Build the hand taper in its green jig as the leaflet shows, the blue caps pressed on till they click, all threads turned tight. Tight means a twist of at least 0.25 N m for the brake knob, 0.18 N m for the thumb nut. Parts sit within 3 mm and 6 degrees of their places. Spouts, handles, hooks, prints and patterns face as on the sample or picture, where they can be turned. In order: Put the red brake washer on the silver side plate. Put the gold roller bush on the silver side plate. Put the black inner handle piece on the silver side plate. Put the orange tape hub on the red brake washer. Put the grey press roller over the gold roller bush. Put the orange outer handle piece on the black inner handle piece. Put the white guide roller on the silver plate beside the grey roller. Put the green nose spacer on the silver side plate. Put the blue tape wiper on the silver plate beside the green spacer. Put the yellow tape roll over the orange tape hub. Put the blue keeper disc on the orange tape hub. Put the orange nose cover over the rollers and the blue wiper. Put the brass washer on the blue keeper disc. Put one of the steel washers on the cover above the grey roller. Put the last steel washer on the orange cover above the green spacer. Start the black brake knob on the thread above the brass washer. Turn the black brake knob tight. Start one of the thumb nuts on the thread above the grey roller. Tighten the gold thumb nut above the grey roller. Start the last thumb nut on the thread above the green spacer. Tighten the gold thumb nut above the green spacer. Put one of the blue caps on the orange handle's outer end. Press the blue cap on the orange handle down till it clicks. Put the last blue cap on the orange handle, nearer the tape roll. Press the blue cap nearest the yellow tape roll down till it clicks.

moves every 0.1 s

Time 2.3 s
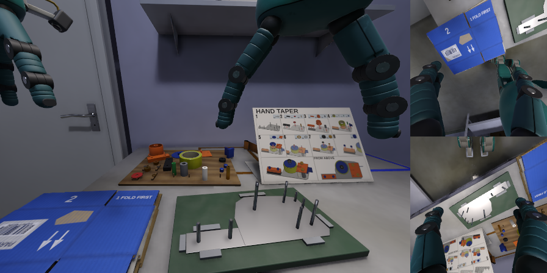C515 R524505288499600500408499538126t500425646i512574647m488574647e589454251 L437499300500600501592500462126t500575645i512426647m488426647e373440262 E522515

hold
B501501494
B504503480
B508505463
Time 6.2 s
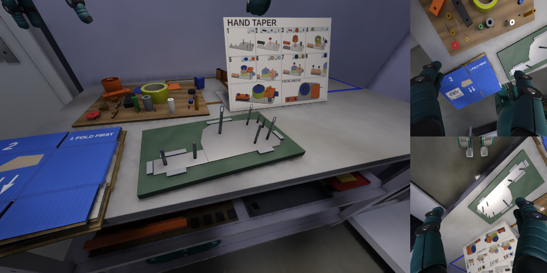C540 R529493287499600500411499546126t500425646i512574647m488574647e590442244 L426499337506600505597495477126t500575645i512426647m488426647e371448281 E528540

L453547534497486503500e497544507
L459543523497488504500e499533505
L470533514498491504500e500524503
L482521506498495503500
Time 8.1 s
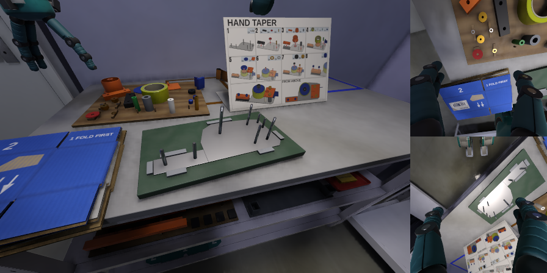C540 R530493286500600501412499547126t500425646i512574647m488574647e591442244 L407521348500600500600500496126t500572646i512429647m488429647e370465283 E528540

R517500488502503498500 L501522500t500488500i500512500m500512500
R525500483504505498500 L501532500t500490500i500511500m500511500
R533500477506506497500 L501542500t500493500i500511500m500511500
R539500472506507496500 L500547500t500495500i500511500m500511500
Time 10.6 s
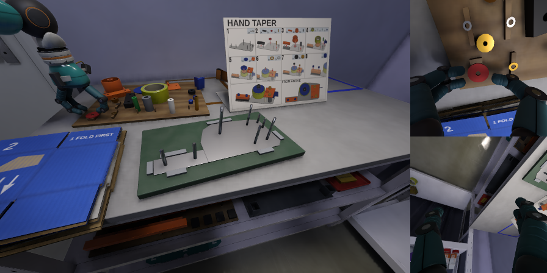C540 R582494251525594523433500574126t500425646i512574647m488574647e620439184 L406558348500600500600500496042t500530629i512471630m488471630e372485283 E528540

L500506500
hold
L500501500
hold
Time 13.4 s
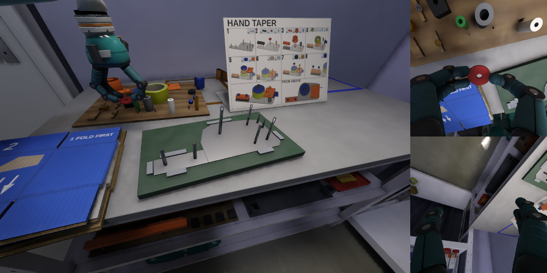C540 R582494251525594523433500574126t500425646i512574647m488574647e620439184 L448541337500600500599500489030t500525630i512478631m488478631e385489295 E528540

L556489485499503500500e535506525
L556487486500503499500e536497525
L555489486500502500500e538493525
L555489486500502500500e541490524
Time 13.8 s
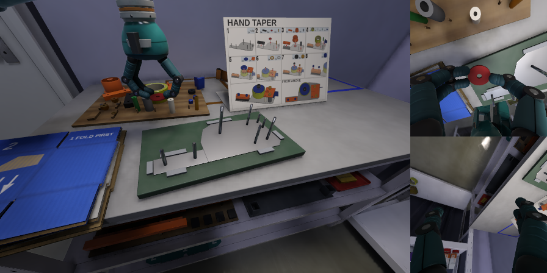C540 R582493251525594523433500574126t500425646i512574647m488574647e620439184 L473536331500600500599500485030t500525630i512478631m488478631e401489306 E528540

L554488486499503500500e544490522
L554488486499503499500e545487519
L554490486500503499500e547490515
L551491487e547490512
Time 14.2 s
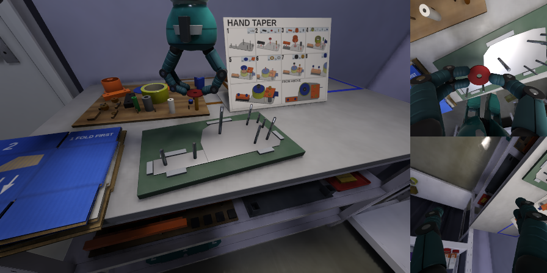C540 R582493251526594523433500574126t500425646i512574647m488574647e620439184 L497531325500600500598500481030t500525630i512478631m488478631e421484314 E528540

L544496488500502500500e540490508
L535500491500502500500e532495504
L521505495e519501501
L508509498
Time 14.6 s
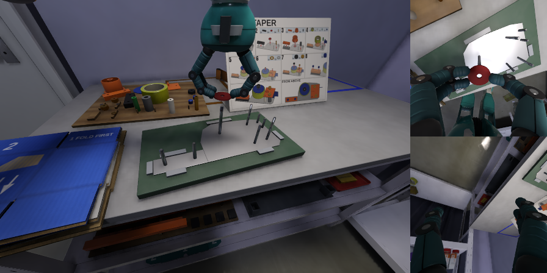C540 R582493251525594523433500574126t500425646i512574647m488574647e620439184 L509531322500600500598500479030t500525630i512478631m488478631e435482316 E528540

L502506500
hold
hold
hold
L499503501
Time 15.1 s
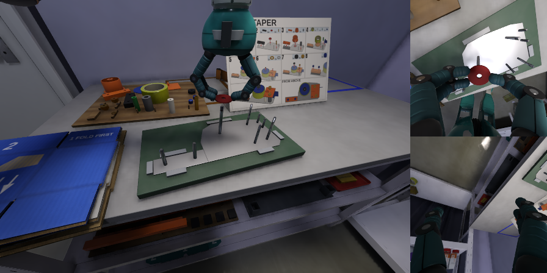C540 R582493251525594523433500574126t500425646i512574647m488574647e620439184 L510533322500600500598500479030t500525630i512478631m488478631e436483316 E528540

L499505501
L500506501
L500506502
L500506502
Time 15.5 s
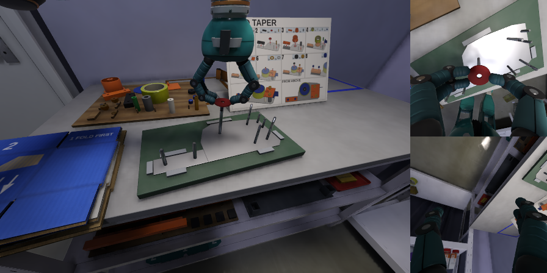C540 R582493251525594523433500574126t500425646i512574647m488574647e620439184 L509536323500600500598500479030t500525630i512478631m488478631e435484316 E528540

L500506502
L500504501
hold
hold
L500502500
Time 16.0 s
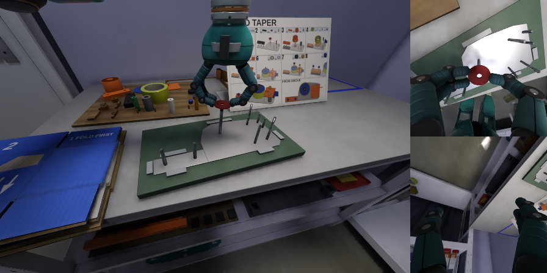C540 R582493251525594523433500574126t500425646i512574647m488574647e620439184 L509537323500600500598500479030t500525630i512478631m488478631e435485316 E528540

L500504500
L500505500
L500506500
L500511500
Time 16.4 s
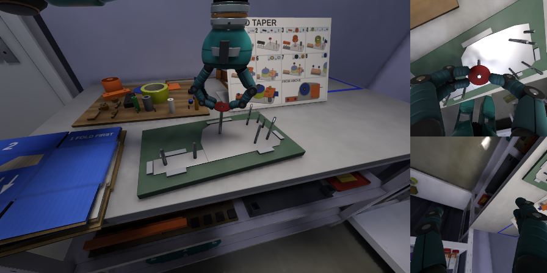C540 R582493251525594523433500574126t500425646i512574647m488574647e620439184 L509539323500600500598500479030t500525630i512478631m488478631e435486315 E528540

L500517499
L500520500
L501521500
L500521500
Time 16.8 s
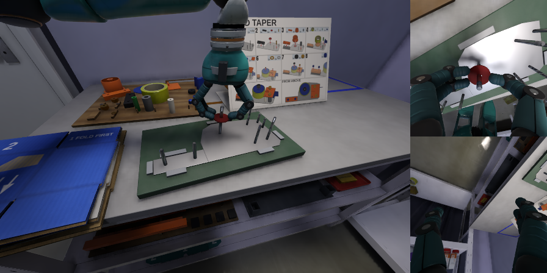C540 R582493251525594523433500574126t500425646i512574647m488574647e620439184 L509547323500600500598500479030t500525630i512478631m488478631e435490314 E528540

L500521500
L500519500500500499500
L500518500
L500512500t500495497i500503499m500503499
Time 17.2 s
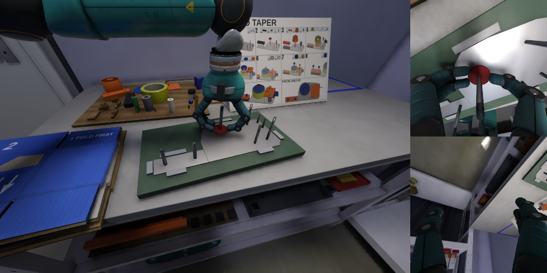C540 R582493251525594523433500574126t500425646i512574647m488574647e620439184 L509556323500600500598500479030t500525630i512478631m488478631e435493313 E528540

L500507500
L500503500
hold
hold
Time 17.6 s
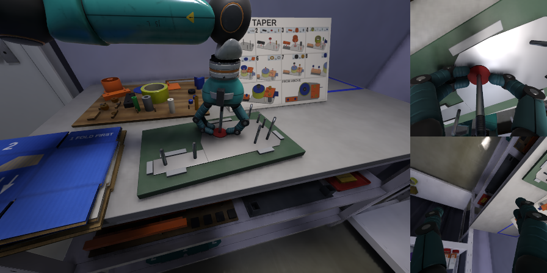C540 R582493251525594523433500574126t500425646i512574647m488574647e620439184 L509558323500600500598500479030t500525629i512478631m488478631e435494313 E528540

Lt500496499i500503499m500503499
Lt500499500i500501500m500501500
Lt500501500i500499500m500499500
Lt500502500i500498500m500498500
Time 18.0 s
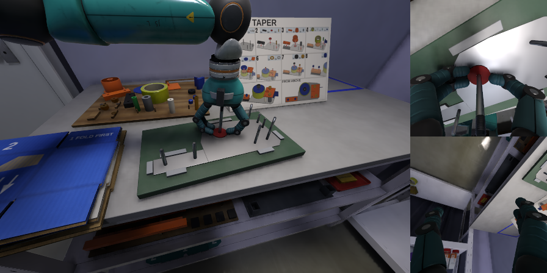C540 R582493251525594523433500574126t500425646i512574647m488574647e620439184 L509558323500600500598500479030t500525629i512478631m488477631e435494313 E528540

Lt500504500i500496500m500496500
Lt500505500i500493500m500494500
hold
hold
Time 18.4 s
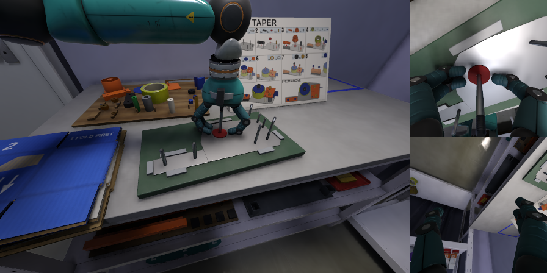C540 R582493251525594523433500574126t500425646i512574647m488574647e620439184 L509558323500600500598500479041t500530629i512471631m488472631e435494313 E528540

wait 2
L500499500
L500495500
L500488500
L500479500
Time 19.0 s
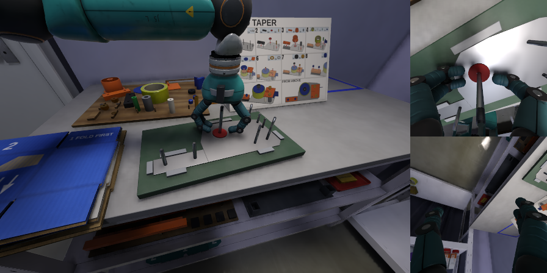C540 R582493251525594523433500574126t500425646i512574647m488574647e620439184 L509555323500600500598500479043t500531629i512470631m488471631e435493313 E528540

L500471500
L500465500
L500464500
L500465500
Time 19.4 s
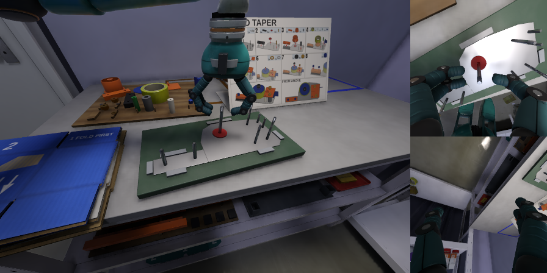C540 R582493251525594523433500574126t500425646i512574647m488574647e620439184 L509543323501600500598499479043t500531629i512470631m488471631e435486315 E528540

L499468500
L499476500
L500485499
L500493500
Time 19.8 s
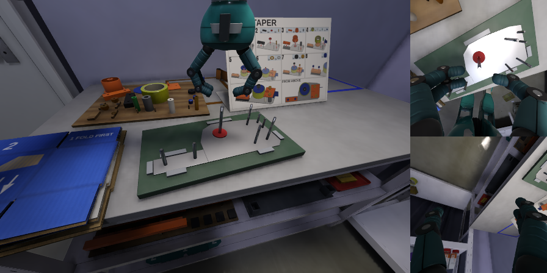C540 R582493251525594523433500574126t500425646i512574647m488574647e620439184 L509530323501600500598499479043t500531629i512470631m488471631e435481317 E528540

L501497500
hold
L500500500
hold
Lt500505506i500495505m500494505
